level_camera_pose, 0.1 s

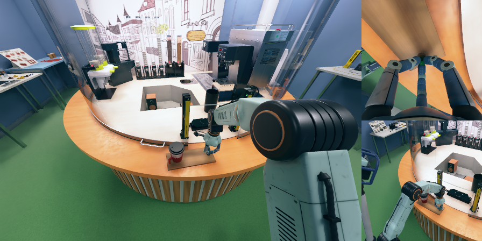R 169 580 447, 0 100 1, 74 -1 67, 7, tips 0 -11 146, 10 7 147, -10 6 146. Base. Camera 612, 0 62 79, 100 0 0
R542645362500600501574499567007t500500500i500500500m500500500 B500500500

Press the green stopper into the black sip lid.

R542645362500600501574499567008t500519489i476485482m521488485
